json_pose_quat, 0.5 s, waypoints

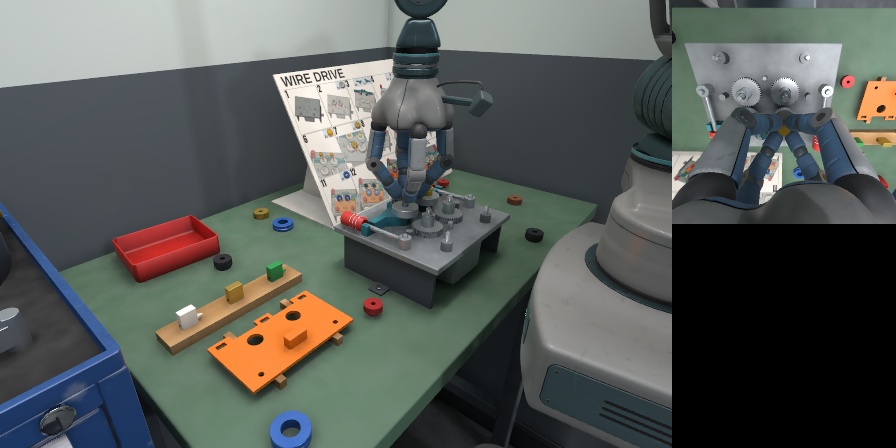R 381 -5 130, 0 0 -100, 80 60 0, 12, tips 0 -16 156, 16 0 157, 0 16 157, -16 0 157. Base. Camera 133 524 364, 52 -72 -45, -82 -58 -1
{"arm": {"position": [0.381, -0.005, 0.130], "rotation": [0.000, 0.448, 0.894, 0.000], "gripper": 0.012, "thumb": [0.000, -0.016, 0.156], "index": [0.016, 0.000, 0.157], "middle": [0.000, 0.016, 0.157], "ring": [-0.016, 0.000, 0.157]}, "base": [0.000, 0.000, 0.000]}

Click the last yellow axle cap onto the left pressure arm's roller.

{"arm": {"position": [0.381, -0.005, 0.122], "gripper": 0.001, "thumb": [0.000, -0.005, 0.151], "index": [-0.001, 0.000, 0.148], "middle": [0.000, -0.001, 0.147], "ring": [0.001, 0.000, 0.148]}}
